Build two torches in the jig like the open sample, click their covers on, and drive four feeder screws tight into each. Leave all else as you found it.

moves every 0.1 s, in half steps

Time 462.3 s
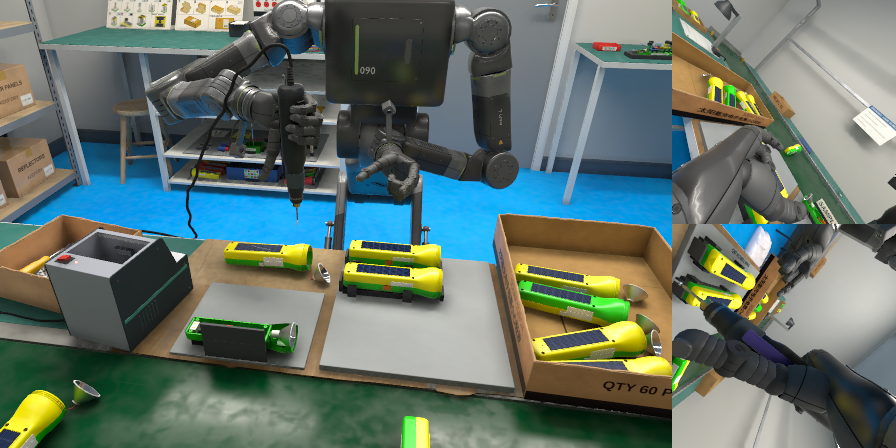C530 R491568438532504405594510532020t620498527i520536583m505531582r486537582l473534582e405578533 L522599469444505417417500556054t515501624i515406625m506457574r490460566l479461559e599621541

R627520498503478501500e557532424
R604524500504482503500
R583520503502486504500
R555522503
R529522502501496502500
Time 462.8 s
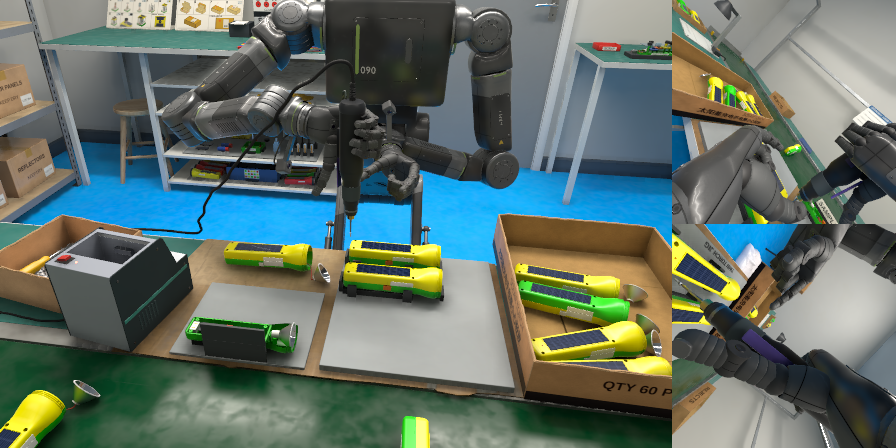C530 R515573439544505410589510544020t620498527i520536583m505531582r486537582l473534582e417585520 L522599469444505417417500556054t515501624i515406625m506457574r490460566l479461559e599621541

R512520501
R504518500503498501500
hold
R500502500
hold
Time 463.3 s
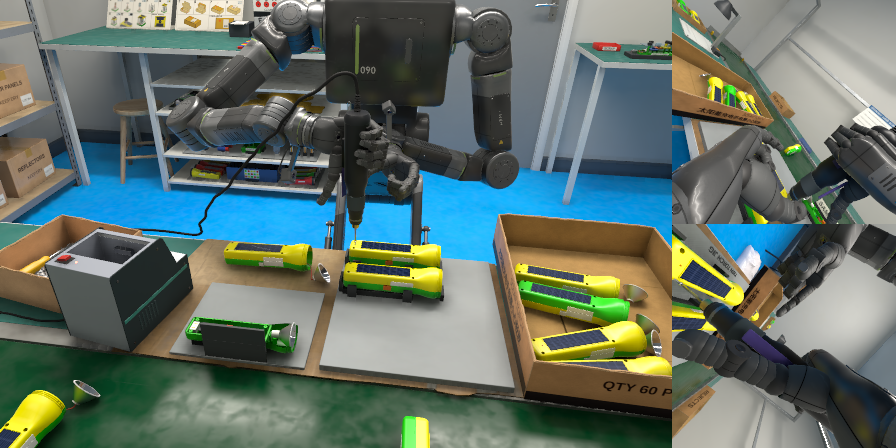C530 R517578439545504411589509546020t620498527i520536583m505531582r486537582l473534582e419587521 L522599469444505417417500556054t515501624i515406625m506457574r490460566l479461559e599621541

R500498500502500504500
hold
hold
hold
hold
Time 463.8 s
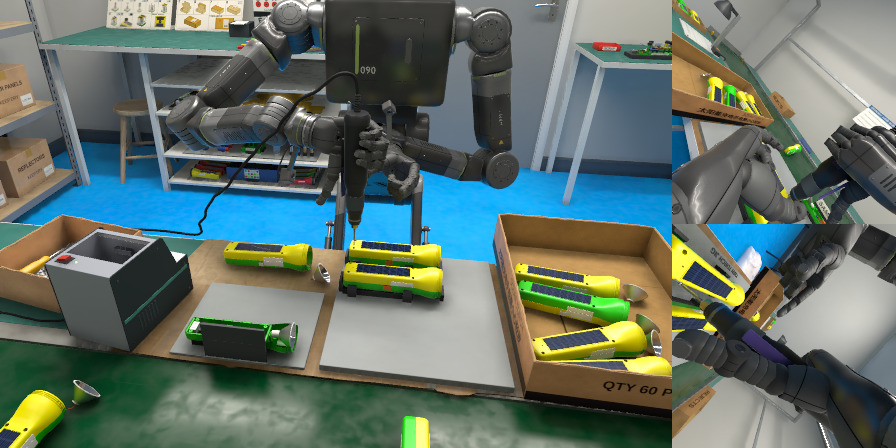C530 R517578439545505411588510545020t620498527i520536583m505531582r486537582l473534582e418587520 L522599469444505417417500556054t515501624i515406625m506457574r490460566l479461559e599621541

hold
hold
R503498501
hold
R502502504
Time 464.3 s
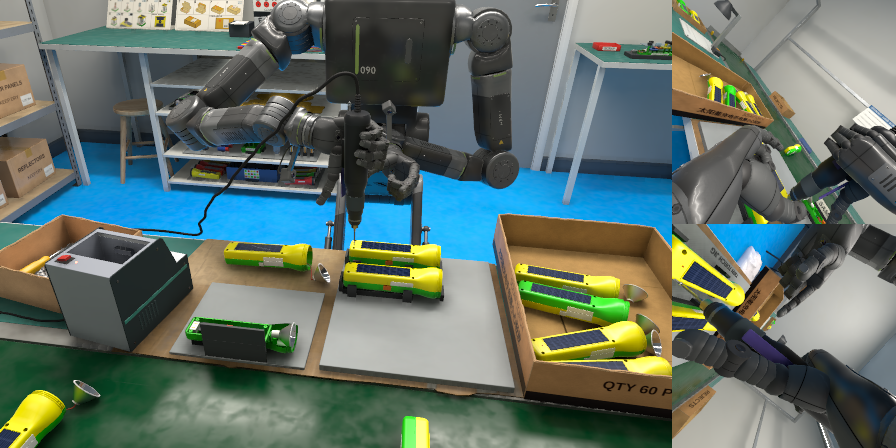C530 R517578439545505411588510545020t620498527i520536583m505531582r486537582l473534582e418587520 L522599469444505417417500556054t515501624i515406625m506457574r490460566l479461559e599621541

R501504502
R501504502
R502506499
R502508499
R502508499
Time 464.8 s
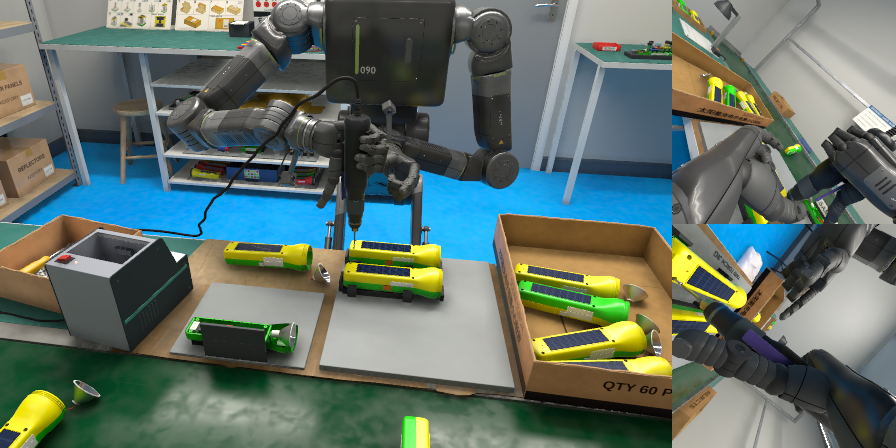C530 R517580439545505411588510545020t620498527i520536583m505531582r486537582l473534582e419588521 L522599469444505417417500556054t515501624i515406625m506457574r490460566l479461559e599621541

R501506502
R501504502
R500502500
R502502499
R502502499
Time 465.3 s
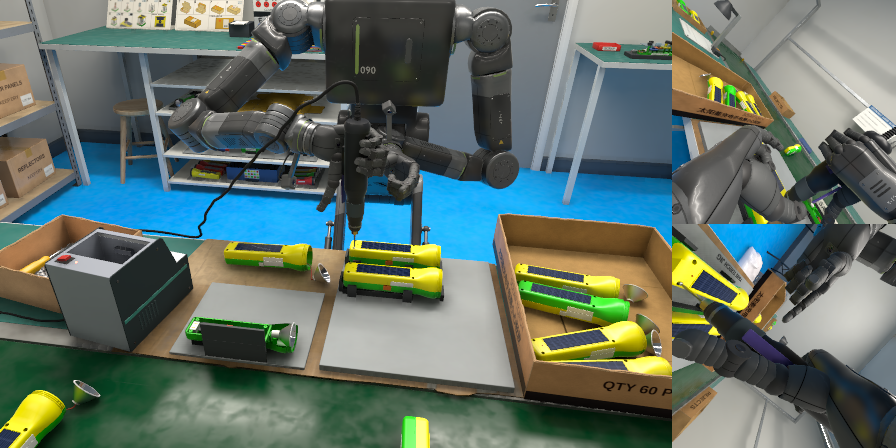C530 R517581439545505411588510545020t620498527i520536583m505531582r486537582l473534582e419589522 L522599469444505417417500556054t515501624i515406625m506457574r490460566l479461559e599621541

R502504499
R500506500
R502498499
hold
hold
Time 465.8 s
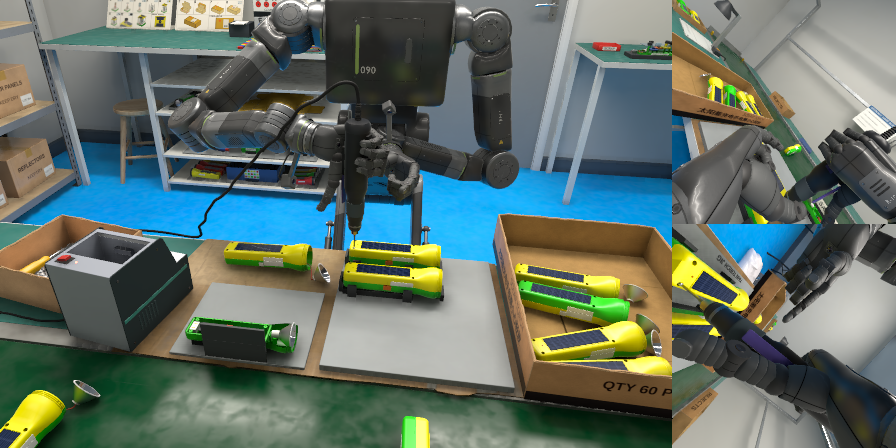C530 R517581439545506411588510546020t620498527i520536583m505531582r486537582l473534582e419588521 L522599469444505417417500556054t515501624i515406625m506457574r490460566l479461559e599621541

hold
hold
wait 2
R500496500
R500494500
hold
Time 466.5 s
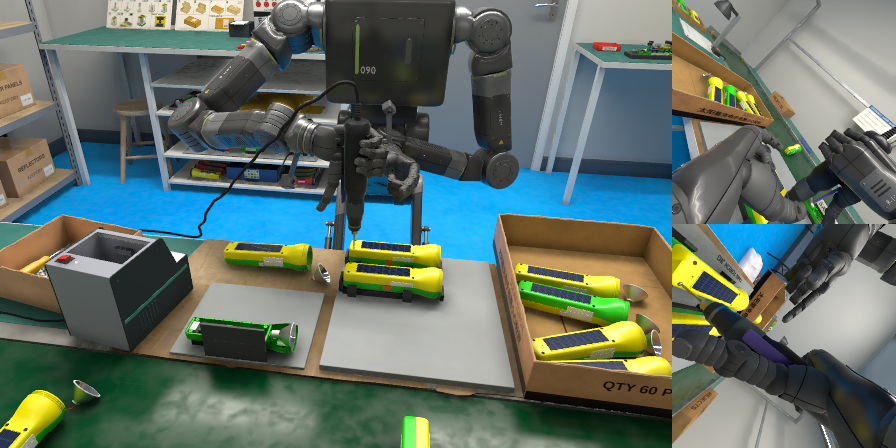C530 R517581439545505411588510546020t620498527i520536583m505531582r486537582l473534582e419588522 L522599469444505417417500556054t515501624i515406625m506457574r490460566l479461559e599621541

hold
hold
R500498500
R500502500
R500504500
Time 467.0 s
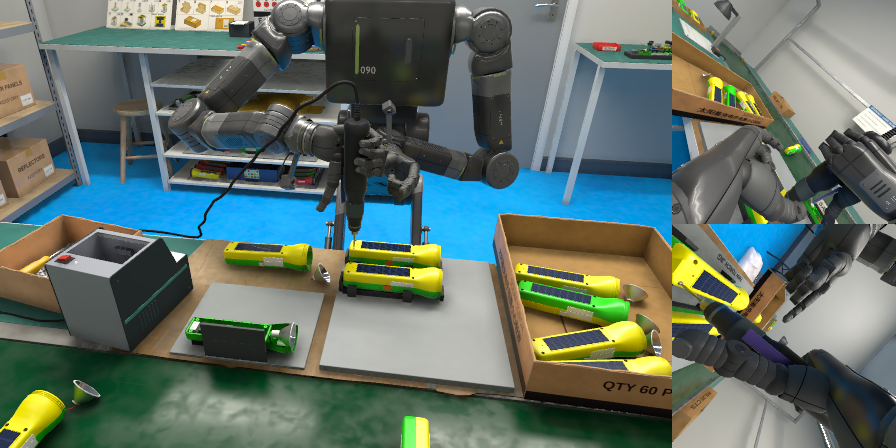C530 R517581439545505411588510545020t620498527i520536583m505531582r486537582l473534582e419589522 L522599469444505417417500556054t515501624i515406625m506457574r490460566l479461559e599621541

R502504499
R503506501
R502496499
R500496500
hold
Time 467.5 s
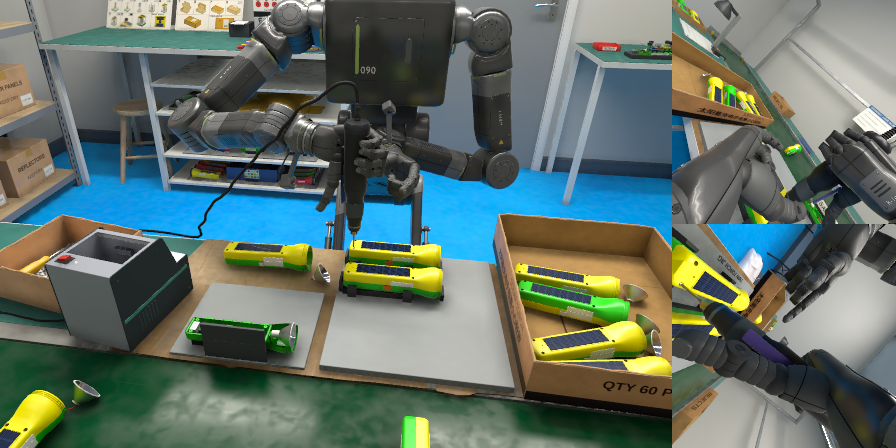C530 R517582439545506411588510546020t620498527i520536583m505531582r486537582l473534582e419588522 L522599469444505417417500556054t515501624i515406625m506457574r490460566l479461559e599621541

hold
hold
R503496501
L499498498t500495500i500504500
R503498501 L494500492t500494500
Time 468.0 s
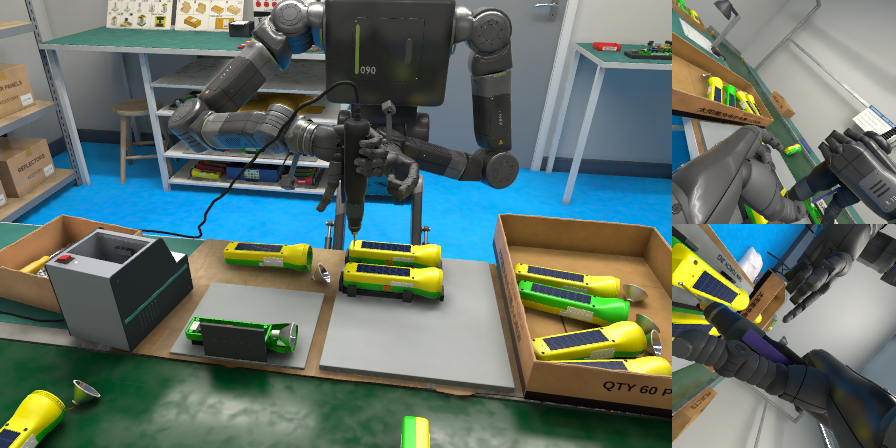C530 R517581439545505411588510545020t620498527i520536583m505531582r486537582l473534582e419589522 L522599468444505417417500556051t515498624i515408626m506457574r490460566l479461559e599621541

L487502482t500494500i500504500
R502500499 L474506468t500494500i500504500
R502502499 L464508455t500494500i500504500
R502508499 L455510446501500502500t500495500i500505500
R502510499 L456510448t500495500i500505500
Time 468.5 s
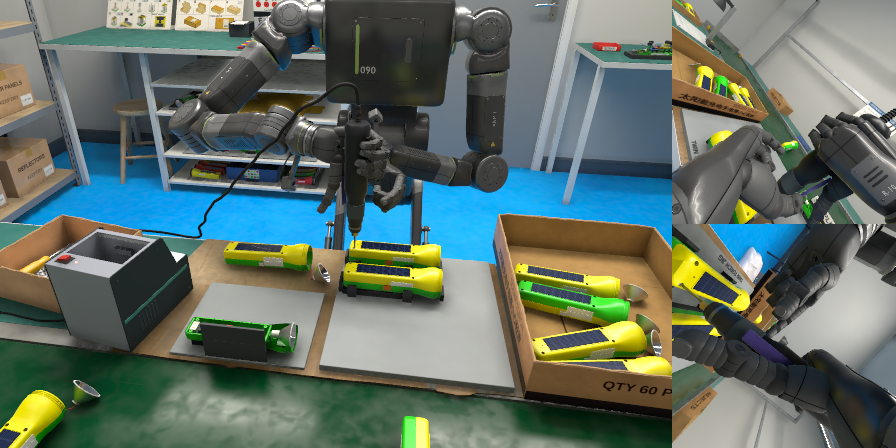C530 R517582439545505411589510545020t620498527i520536583m505531582r486537582l473534582e419589522 L513601458444504417417500556039t515490624i515415625m506457574r490460566l479461559e591621536

R504514498 L464508457t500496500i500505500
R504518498 L476506472t500497500i500505500
R504520498 L491502485t500497500i500505500
R504520500 Lt500497500i500505500
R504520500 Lt500496500i500505500
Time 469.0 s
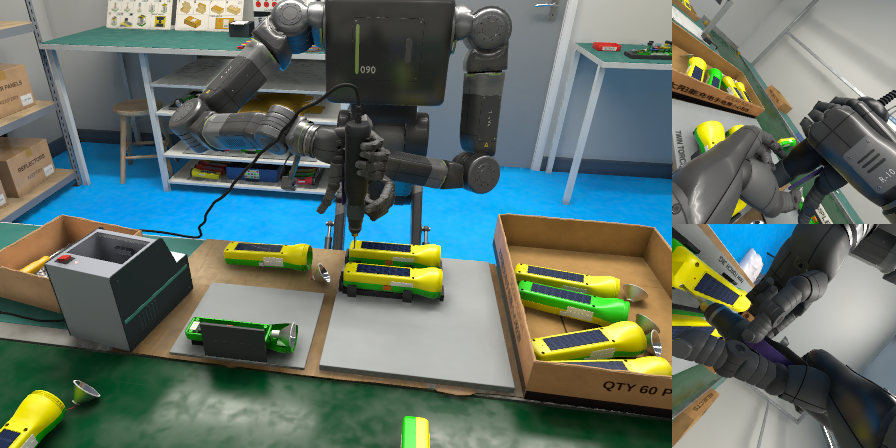C530 R517583439545507411588510545020t620498528i520536583m505531582r486537582l473534581e419589521 L509602453444504417417500556030t515485624i515423626m506457574r490460566l479461559e585620532

Lt500496500i500505500
R503520501 Lt500496500i500505500
L501500497t500496500i500505500
R504520503 Lt500501500i500501500
R504522503 L501502497t500490499i501511498m500500499r500500499l500500499
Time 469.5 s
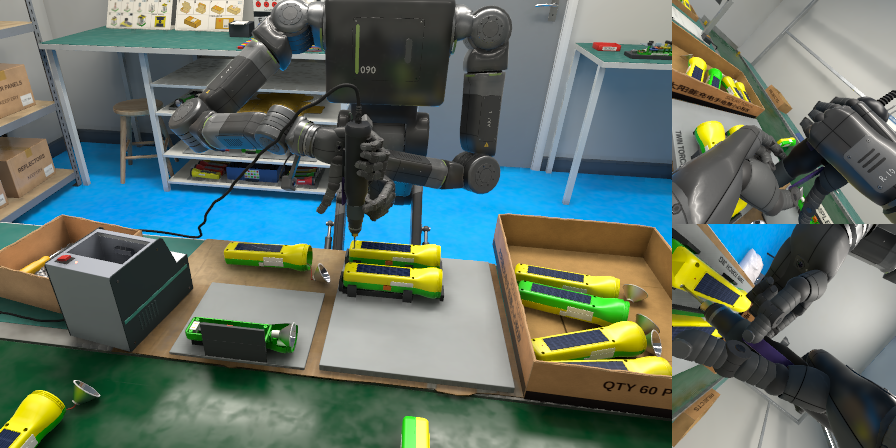C530 R517583438545507411589510545020t620498528i520536583m505531582r486537582l473534581e419589521 L509602453444504417417500556026t515483624i515427626m506457574r490460566l479461559e585620532

Lt502477495i503522494m500500497r500500497l500500497e501498493
R504524503 L501504497t503467490i505532488
R504526503 L501504497m500500497r500500497l501500497
R503526501 L502502499t502471490i503533487m500500497r500500497
R504526503 L502498499i499532487m500500497r500500497l501499498
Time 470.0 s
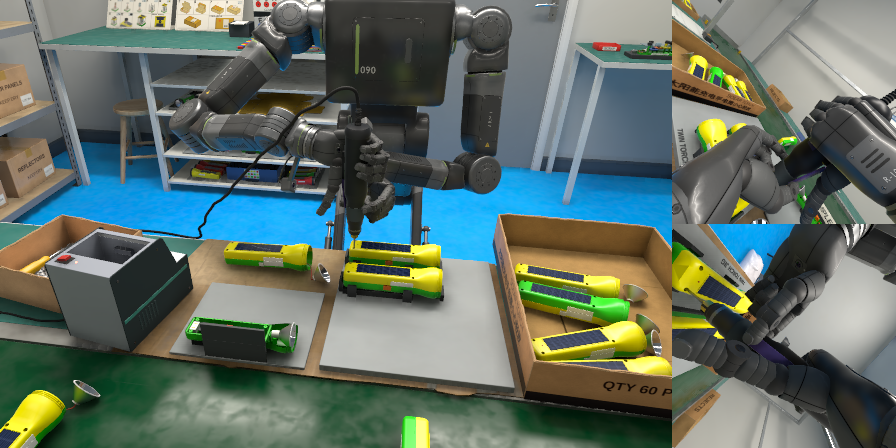C530 R517584438545507411588510546020t620498528i520536583m505531582r486537582l472534581e419589521 L509603453444505417417499556017t515476624i516431625m507457570r490460561l479461555e585620531

R505524502 L504498498m500500497r500500497l500499498
Li505532488m500500497r500500497l500500498
R504520503 L504496498t504471490m500500497l500500498
hold
Lm500500497r499499498l500499498
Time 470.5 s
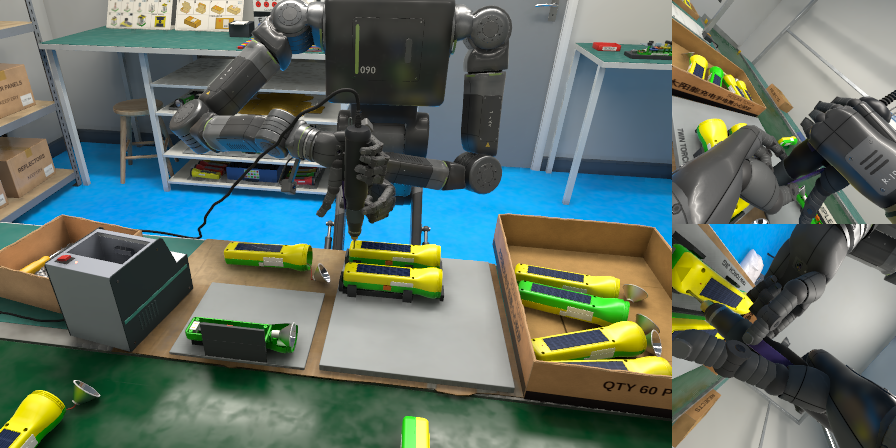C530 R517585438545507411589510545020t620498528i520536583m505531582r486537582l472534581e420589522 L509604453444505417417499556017t515476624i517431625m507457565r491460558l479460552e586620531

hold
hold
R504512503 Lt502481495i501520494m500499500
R502506504 Lt500497499i500503499m500500501r500500501l500500501
R503500505 L505496502t500501500i500499500
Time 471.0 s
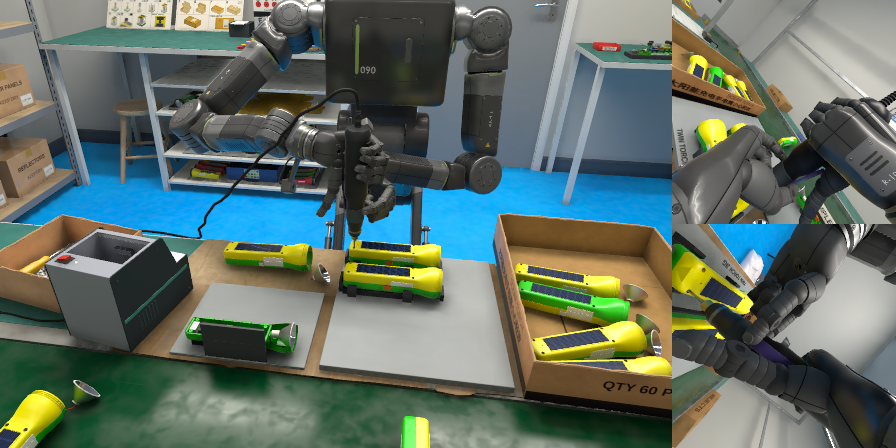C530 R517584438545507411588510546020t620498528i520536583m505531582r486537582l473534581e420589522 L509604453444504417417499556022t514480624i516430625m507456564r490460557l478459552e586620531

R501492506 L507496506t501501500i501498500
R500478504 L518496514t502498500i501499500
R497462504 L528494522t502497499i501498500
R483450501500502500500 L538494533t501501499i500493500m500500503r500500502l500500501
R462444500501506502500t503507502 L541494536t500508500i499487500m500500506r500500504l500500503
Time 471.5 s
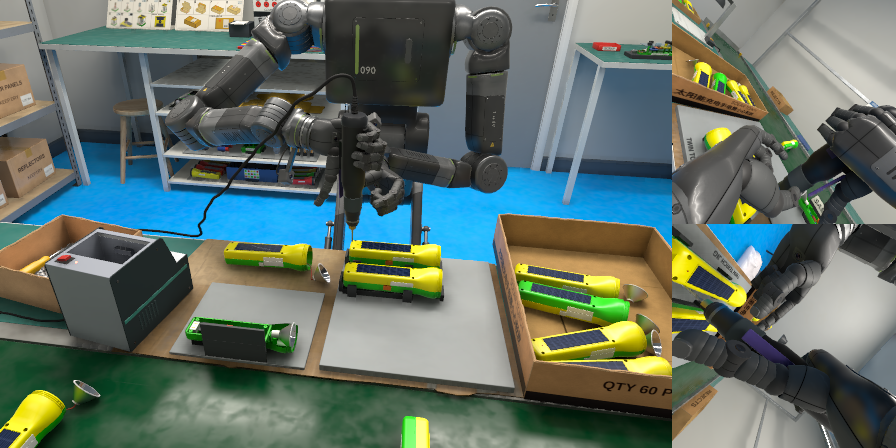C530 R515577439544505410589510544020t621499528i520536583m505531582r486537582l473534582e418587521 L515602458444504417417499556028t515483624i517424625m507457566r490460559l478459553e590621534

R418444499501514502500t503510499 L533492533t500515500i498483500m500500506l501502505
R377448498501522502500t502508498 L525492526t500516500i498484500m500500506r500500502
R353458503501524502500t500502496r500502495 L514496516r500500502l500500502
R349468507501524502500i500499494 L510498506500498500500t500505500m500500503r500500502l500500502
R350478511501524502500t499497499 L518498505500496500500r500500502
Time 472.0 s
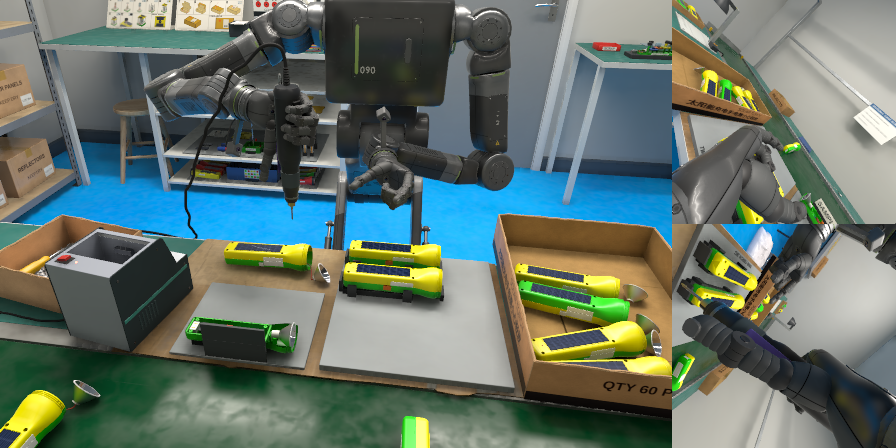C530 R481567439527505404596510527010t623508525i520536583m505531582r487537582l473534582e403575537 L519601462445505417417500555054t515501624i515406626m507457574r490460563l478461558e595621538

R349482513501526502500 L535498508500492500500r500500502e520498506
R350484515501526502500 L553496510500490500500r500500502l501500501
R349486513501524502500e477466592 L566494513500488500500r500500502
R352490496503522501500e492492563 L570494513500486500500
R354494476503520501500e501506530 L570496513500484500500
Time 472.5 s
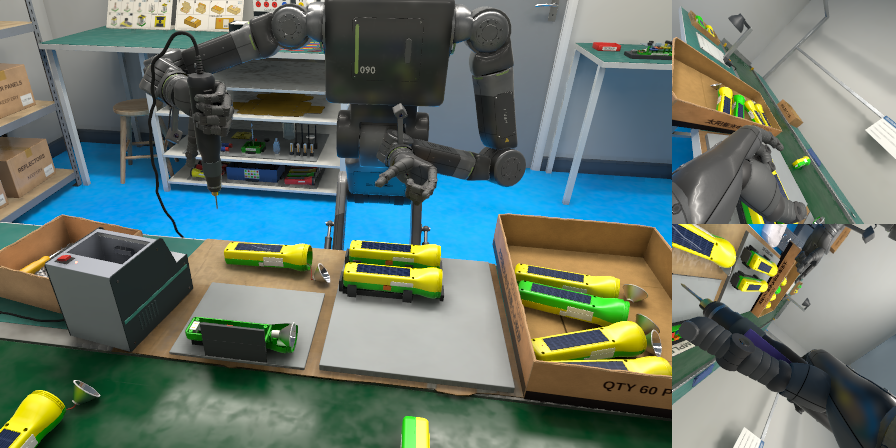C530 R442564441507505400599510508013t623506525i520537583m505531582r487538582l473534582e395567559 L534600465453505412412500547054t515501624i515406626m507457574r490460566l479461559e603620542

R371500450503516501500e506516489 L567496511500486500500
R389506433503512501500e510522460 L562496510500486500500
R419514427503508501500e514526440 L550496507500490500500
R446516437e517522441 L537496504500492500500
R473522457e514518460 L521498503
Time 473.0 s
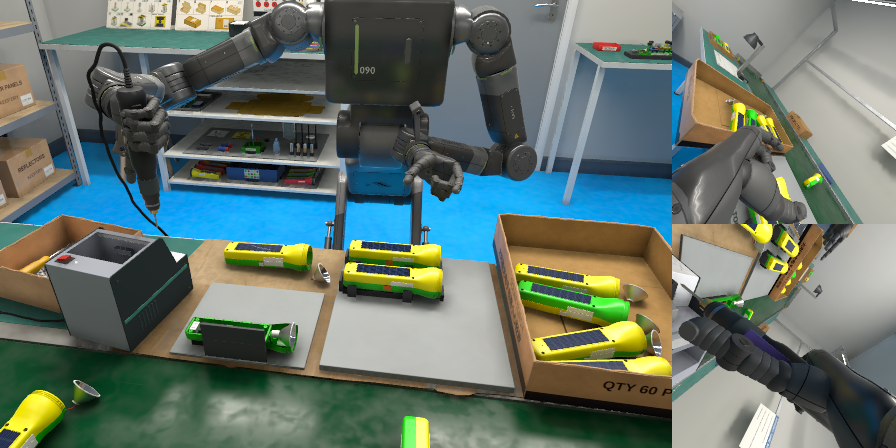C530 R420567426501505400599510501013t623506525i520537583m505531582r487538582l473534582e399574549 L547599467461505408408500539054t515501624i515406626m507457574r490460566l479461559e611618546

R489522476e509512478 L510498502
R500516491e504506494
hold
hold
hold
R503498501502500499500
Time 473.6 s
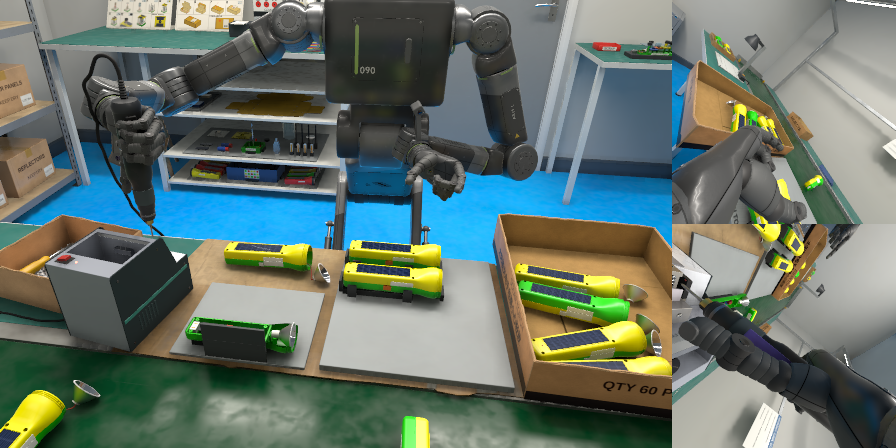C530 R419570424500505400599511501013t623506525i520537583m505531582r487538582l473534582e400576546 L547599467462505408408500538054t515501624i515406626m507457574r490460566l479461559e612618546

hold
hold
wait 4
R502496499
R503498496
R503500496
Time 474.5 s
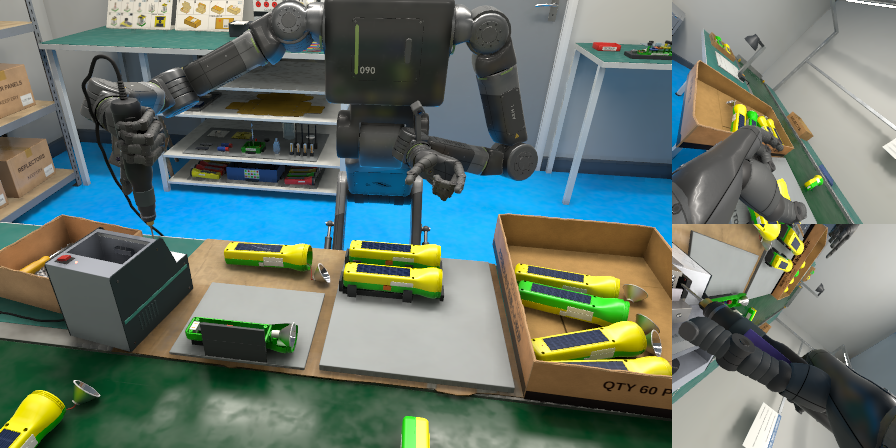C530 R419570424500504400600510501013t623506525i520537583m505531582r487538582l473534582e401576546 L547599467462505408408500538054t515501624i515406626m507457574r490460566l479461559e612618546

R502504499
R501506502
R503508501
R502506499
R502506499
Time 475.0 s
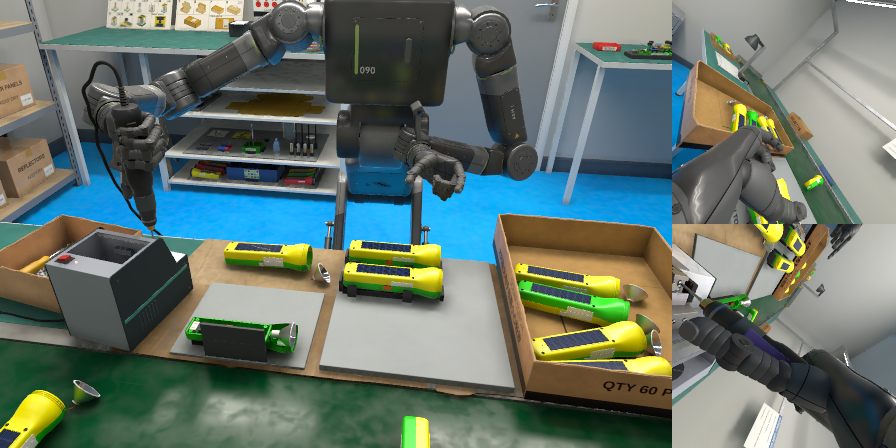C530 R419572423500505400600510500013t623506525i520537583m505531582r487538582l473534582e401578546 L547599468462505408408500538054t515501624i515406626m507457574r490460566l479461559e612618546

R503496501
hold
hold
hold
hold
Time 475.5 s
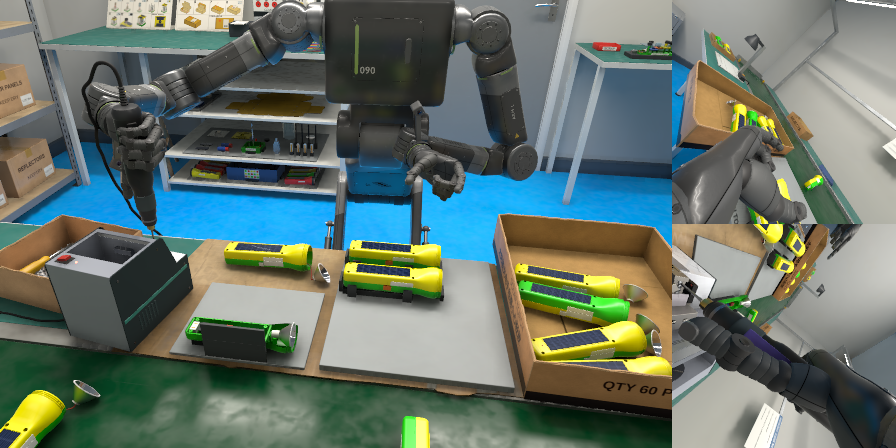C530 R419572424500505400600510501013t623506525i520537583m505531582r487538582l473534582e401577546 L547599467462505408408500538054t515501624i515406626m507457574r490460566l479461559e612618546

hold
hold
R502480499
R504462503
R516452519
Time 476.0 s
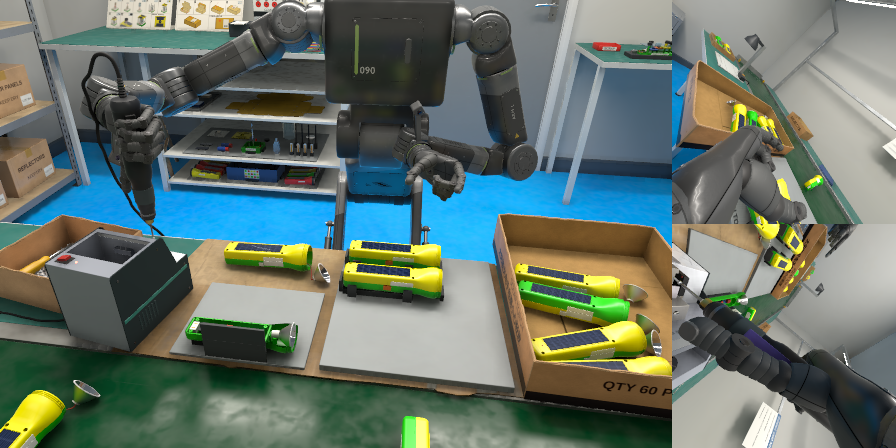C530 R419568424500504400600510500013t623506525i520537583m505531582r487538582l473534582e400576546 L547599467462505408408500538054t515501624i515406626m507457574r490460566l479461559e612618546

R537458540503496501500
R573472561503492501500
R608484571503488501500
R632494569503486501500
R637496557502482499500
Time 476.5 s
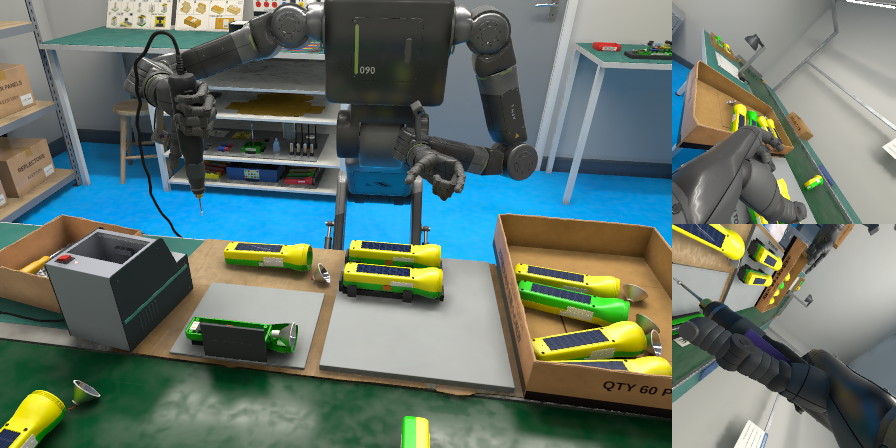C530 R443563439508505400599510509013t623506525i520537583m505531582r487538582l473534582e396568557 L547599468462505408408500538054t515501624i515406626m507457574r490460566l479461559e612618546

R642502528502478499500
R644504501502476499500
R645506485501474502500e527542412
R649506483501472502500e538548403
R652508484503472501500
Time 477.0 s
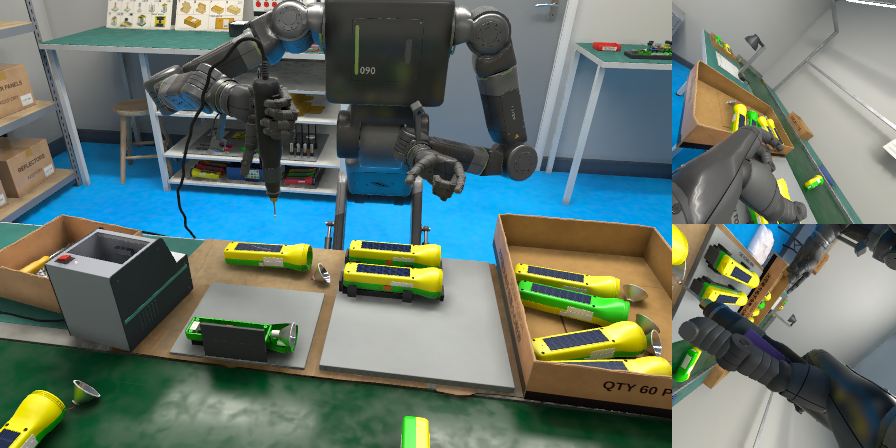C530 R480565440529504404595510529013t623506525i520537583m505531582r487538582l473534582e400574542 L547599467462505408408500538054t515501624i515406626m507457574r490460566l479461559e612618546

R650504485503472501500
R650506485503472501500
R650506485503474501500
R651508487502474504500
R650510489502474504500
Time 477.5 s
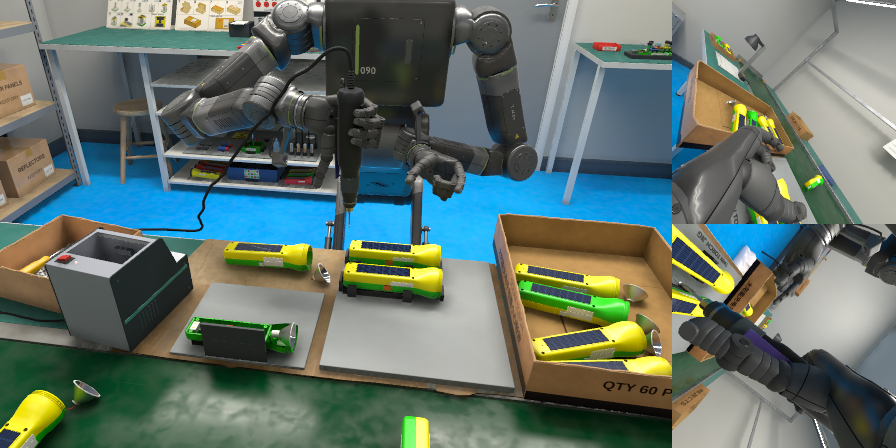C530 R518568437550504413586510550013t623506525i520537583m505531582r487538582l473534582e417583517 L547599467462505408408500538054t515501624i515406626m507457574r490460566l479461559e612618546

R640516496501478502500
R626520500501482502500
R605518502502484504500
R582516501502488504500
R552518502503492501500
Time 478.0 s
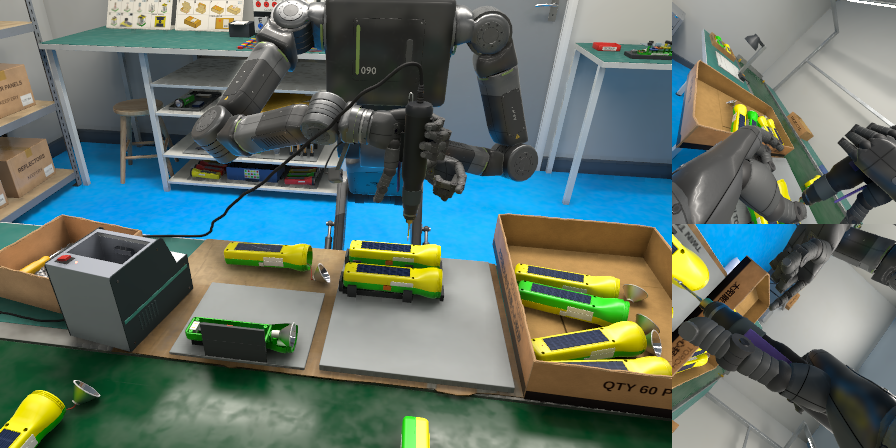C530 R546573437561505421579510561013t623506525i520537583m505531582r487538582l473534582e437588504 L547599467462505408408500538054t515501624i515406626m507457574r490460566l479461559e612618546

R528520502
R510520502
R503518501502498504500
R500510500
hold
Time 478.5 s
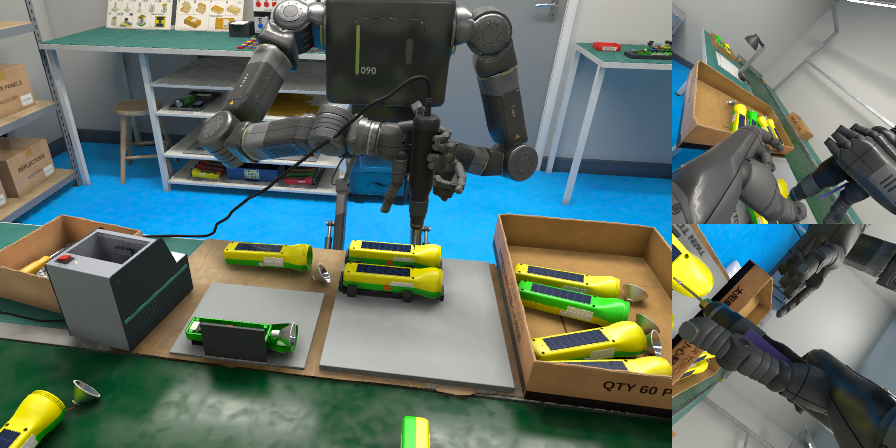C530 R548578437562505422578509562013t623506525i520537583m505531582r487538582l473534582e440590504 L547599467462505408408500538054t515501624i515406626m507457574r490460566l479461559e612618546

hold
hold
hold
hold
R496498502
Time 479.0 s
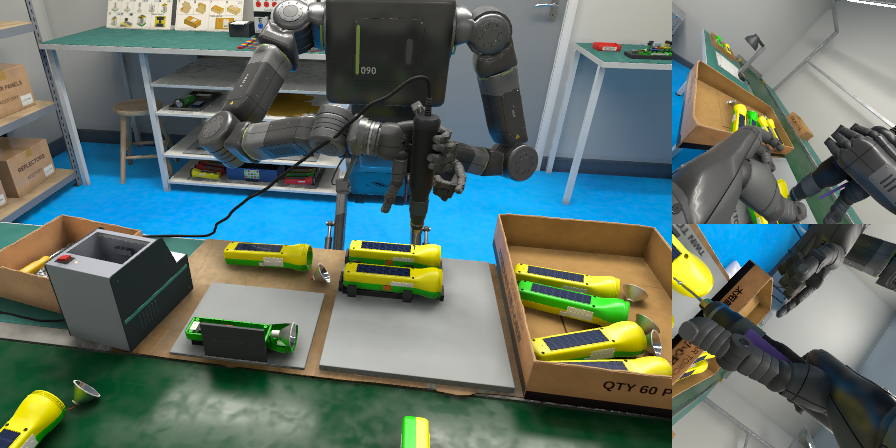C530 R548578437562505422577509563013t623506525i520537583m505531582r487538582l473534582e440590504 L547599467462505408408500538054t515501624i515406626m507457574r490460566l479461559e612618546

hold
hold
R500496500
hold
hold
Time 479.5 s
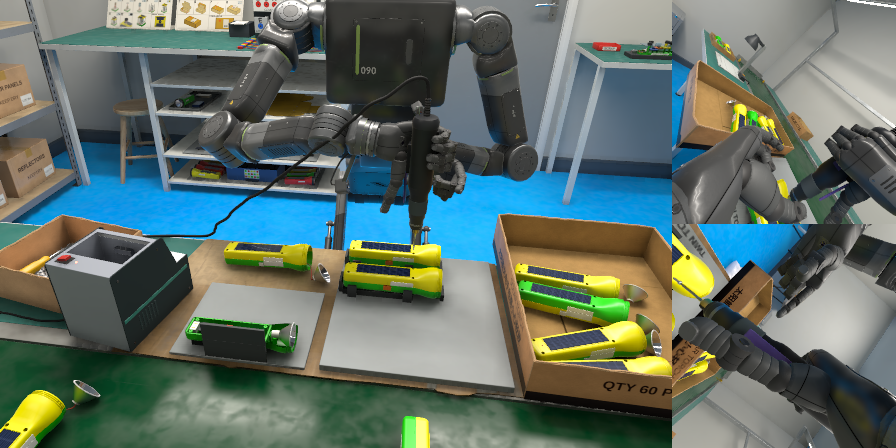C530 R547578437562505422577509563013t623506525i520537583m505531582r487538582l473534582e440590504 L547599467462505408408500538054t515501624i515406626m507457574r490460566l479461559e612618546

hold
hold
hold
hold
R499498498
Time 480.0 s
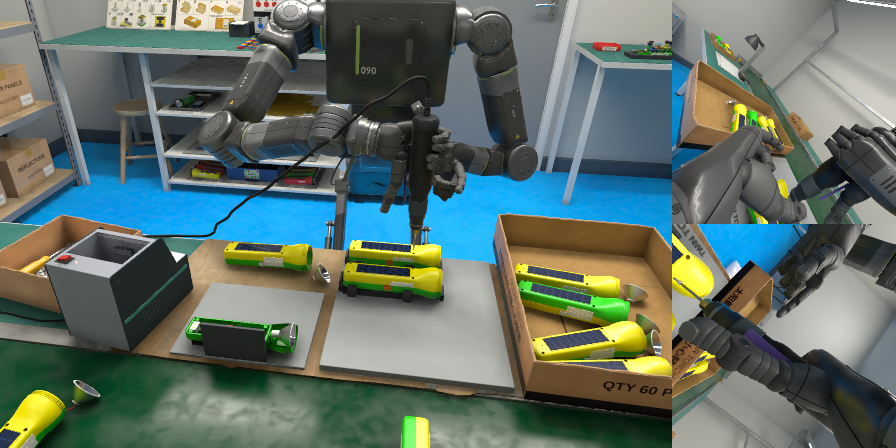C530 R547578437562505422577509563013t623506525i520537583m505531582r487538582l473534582e440590504 L547599467462505408408500538054t515501624i515406626m507457574r490460566l479461559e612618546

R501500497
R499502498
R500504500
R500506500
R500508500
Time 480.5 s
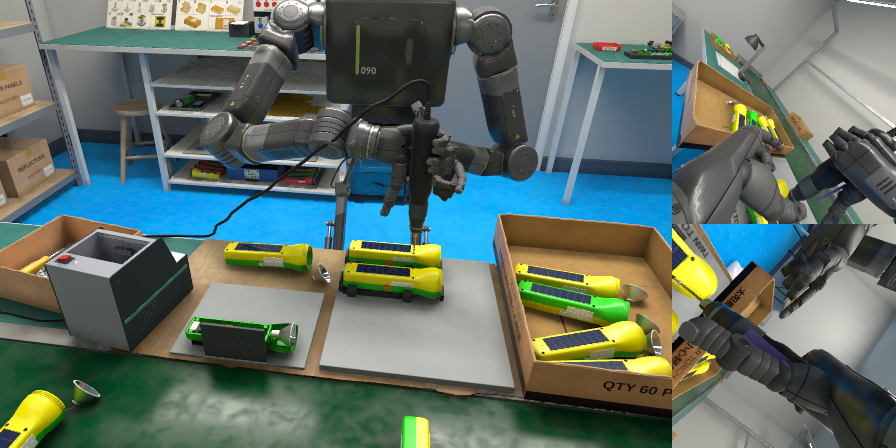C530 R548579436562505422577509563013t623506525i520537583m505531582r487538582l473534582e441591504 L547599467462505408408500538054t515501624i515406626m507457574r490460566l479461559e612618546

R500508500
R500506500
R501502502
R499500503
R499500503
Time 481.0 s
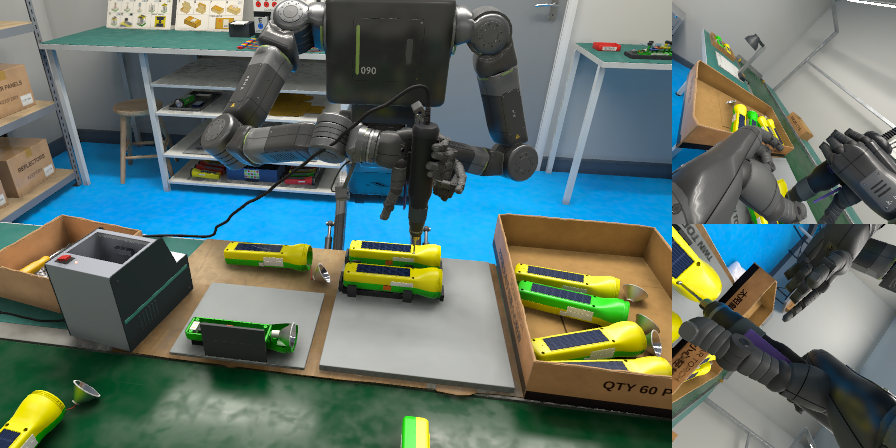C530 R548581437562505422577509563013t623506525i520537583m505531582r487538582l473534582e441592505 L547599467462505408408500538054t515501624i515406626m507457574r490460566l479461559e612618546

R500502500
R500504500
R500506500
R500498500
R500496500
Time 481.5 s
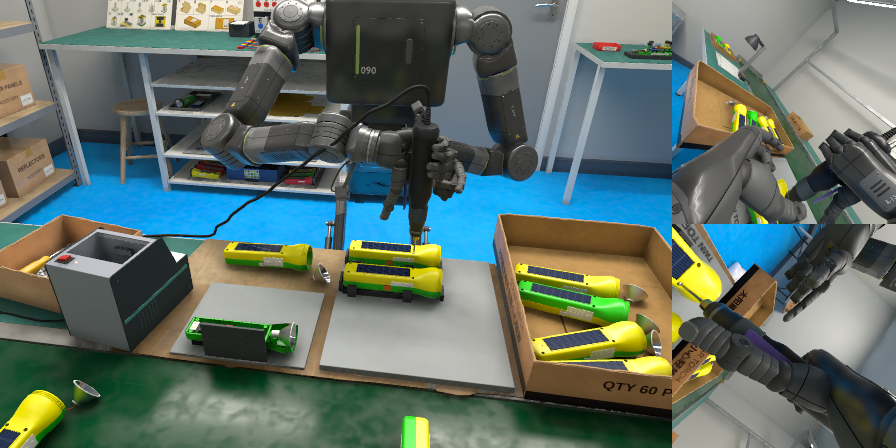C530 R548581436562506422577510563013t623506525i520537583m505531582r487538582l473534582e441592505 L547599467462505408408500538054t515501624i515406626m507457574r490460566l479461559e612618546

hold
hold
hold
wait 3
R500494500499500503500
hold
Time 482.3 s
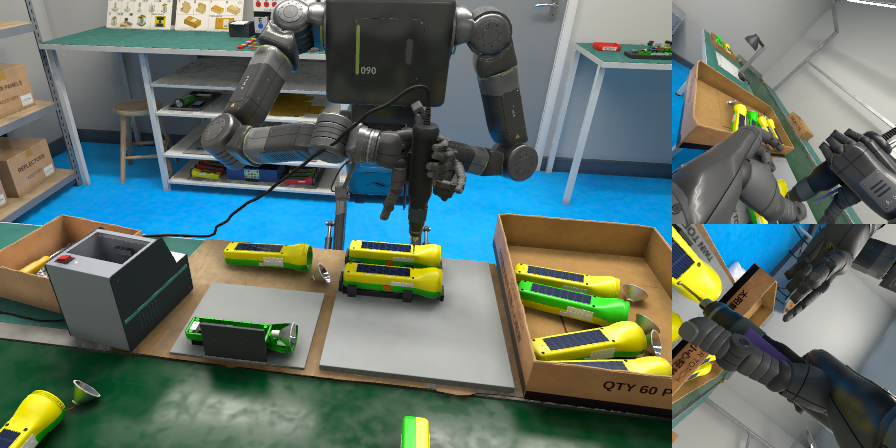C530 R548581436562505422577510563013t623506525i520537583m505531582r487538582l473534582e441592505 L547599467462505408408500538054t515501624i515406626m507457574r490460566l479461559e612618546

hold
R500498500
R500500500
R498502501
R498502501
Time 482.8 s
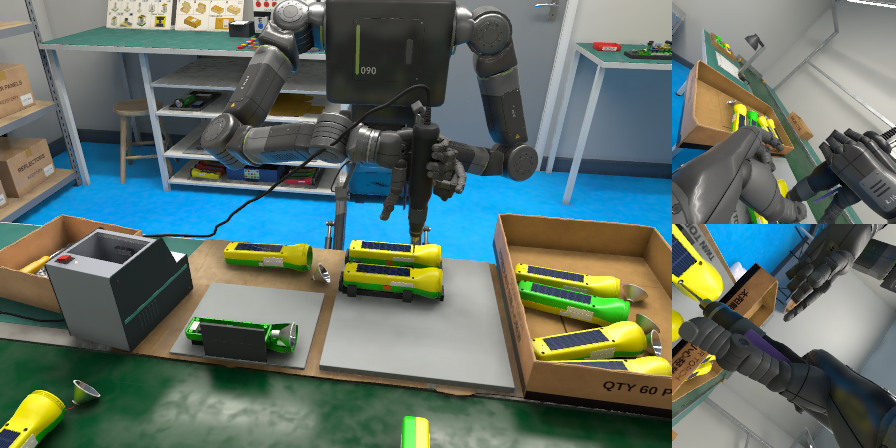C530 R548581436562505422577510562013t623506525i520537583m505531582r487538582l473534582e441592505 L547599467462505408408500538054t515501624i515406626m507457574r490460566l479461559e612618546

R500504500
R500506500
R500496500
R498496501
hold
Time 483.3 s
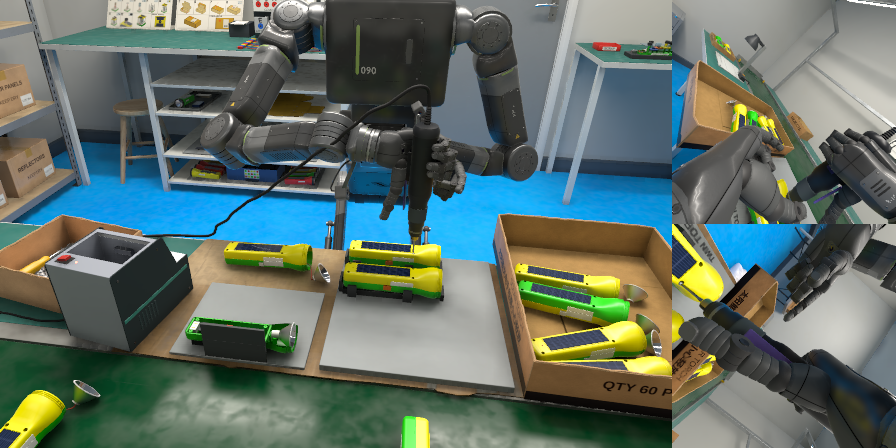C530 R548581436562505422577510563013t623506525i520537583m505531582r487538582l473534582e441592505 L547599467462505408408500538054t515501624i515406626m507457574r490460566l479461559e612618546

hold
hold
hold
R501496502
R503496501
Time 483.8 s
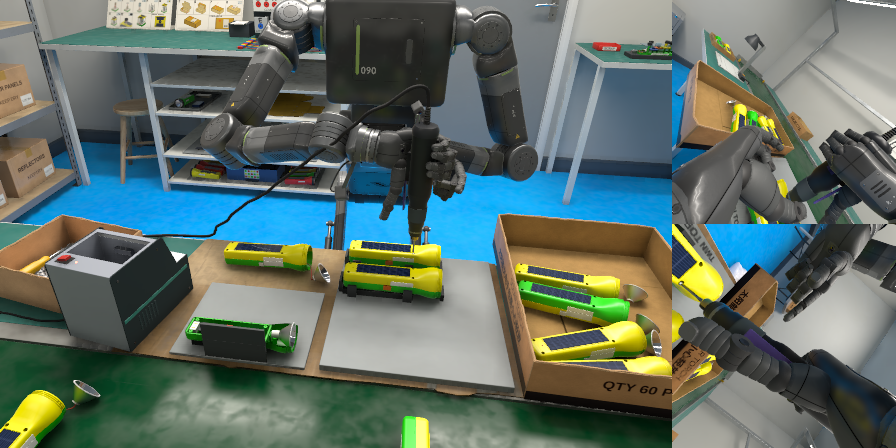C530 R548581436562505422577510562013t623506525i520537583m505531582r487538582l473534582e441592505 L547599467462505408408500538054t515501624i515406626m507457574r490460566l479461559e612618546

R503494501
hold
R501496502
hold
R501500502
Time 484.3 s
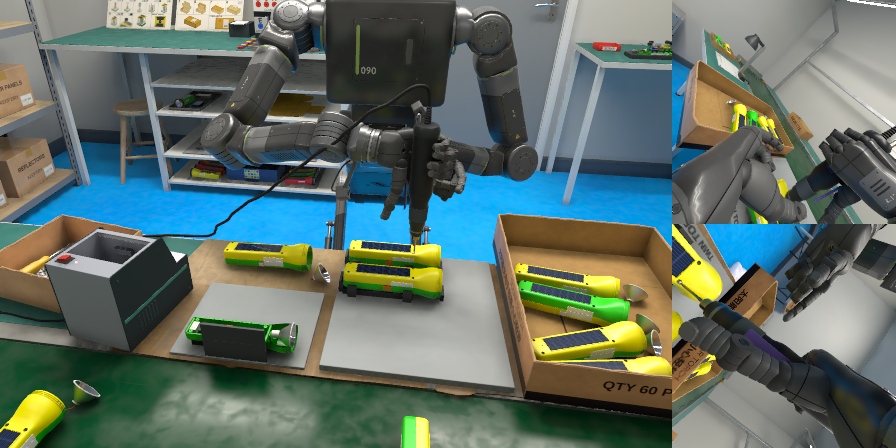C530 R548581437562505422577510562013t623506525i520537583m505531582r487538582l473534582e441592505 L547599467462505408408500538054t515501624i515406626m507457574r490460566l479461559e612618546

R500502500
R498504501
R498506501
R500496500
R500496500
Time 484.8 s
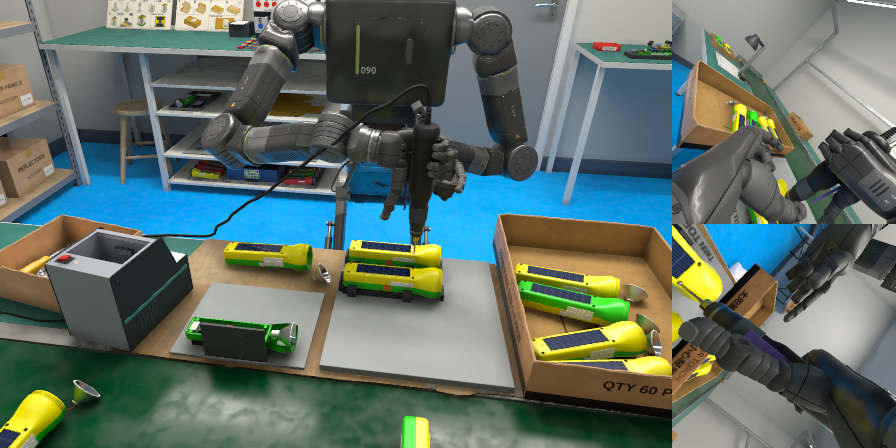C530 R548581437562505422577510563013t623506525i520537583m505531582r487538582l473534582e441592505 L547599468462505408408500538054t515501624i515406626m507457574r490460566l479461559e612618546

hold
hold
hold
hold
L497500493t500496500i500502500
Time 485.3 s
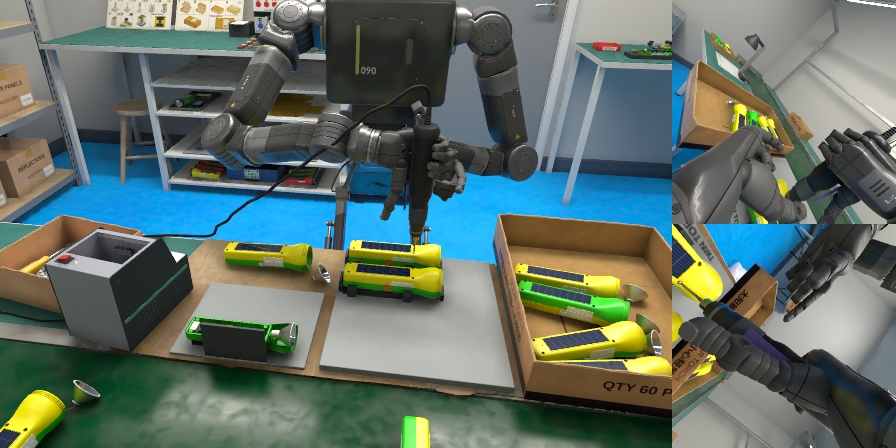C530 R548581437562505422577510562013t623506525i520537583m505531582r487538582l473534582e441592505 L547599467462505408408500538054t515501624i515406626m507457574r490460566l479461559e612618546

R500498500 L491502485t500493500i500505500
R500500500 L482504466
R500502500 L473508451t500494500i500504500
R500504500 L467508438t500494500i500505500
R500508500 L466510437501498502500t500494500
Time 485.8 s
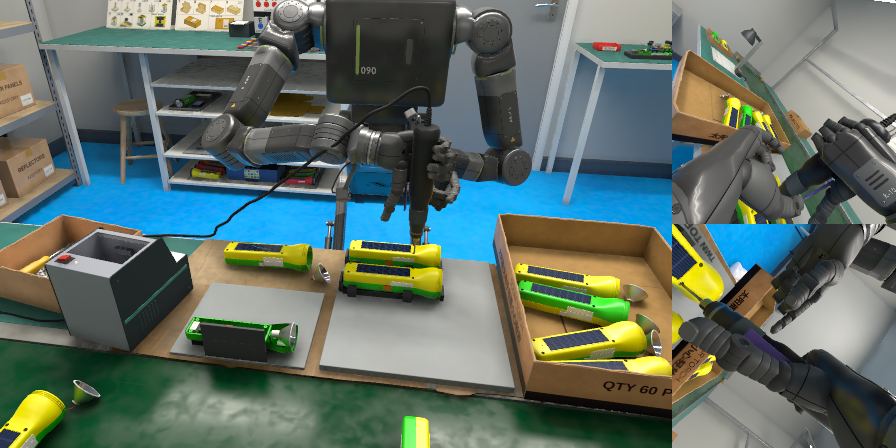C530 R548582437562505422577510562013t623506525i520537583m505531582r487538582l473534582e441592505 L542601458462505408408500538042t515492624i515412626m507457574r490460566l479461559e605619540

R502512499 L472508445t500495500i500505500
R502516499 L479506459t500496500i500505500e476500467
R502520499 L490502478t500496500i500505500
R502520499 Li500505500
L499500498t500497500i500505500
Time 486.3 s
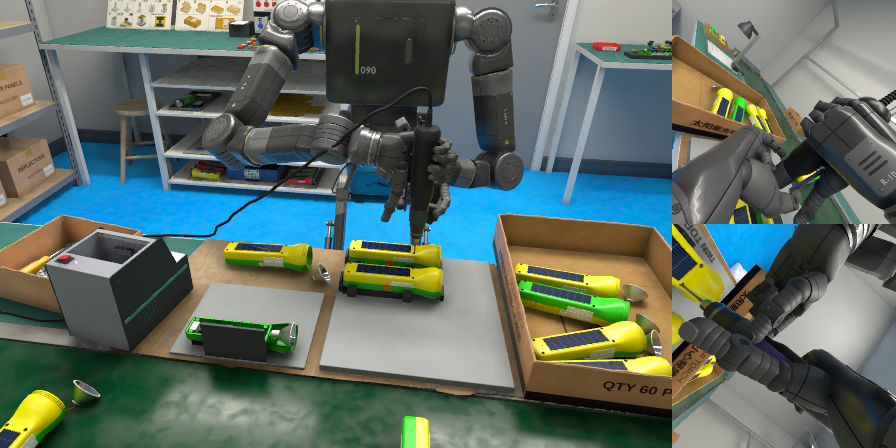C530 R548582436562506422577510562013t623506525i520537583m505531582r487538582l473534581e442592505 L538602449463505407407499538032t515485624i515420626m507457574r490460566l479461559e599620534

R501520502500500500500 Lt500497500i500505500
Lt500497500i500505500
Lt500501500i500505500
L502500499i500505500
R501522502 Li500505500
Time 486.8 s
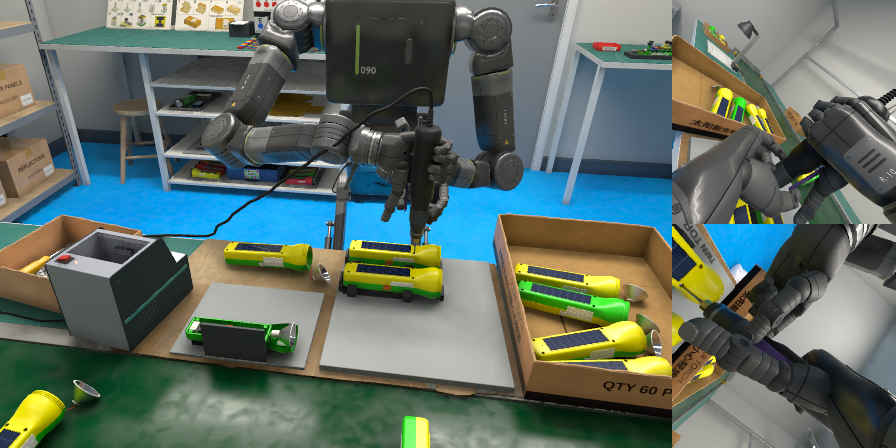C530 R548583436562507422578510562013t623506525i520537583m505531582r487538582l473534581e442592504 L537602449462505407407499538027t515485624i515428626m507457574r490460566l479461559e599620534

Li500506500
R499524503 L499502498t500493500i500506499
R499526503 L499504498t501480497i502518495m500500497r500500498l500500498
R499528503 L499506498t502469492i504528489r500500497
R501530502 L502506499t502469491i505531487m500500497r500500497l501500497
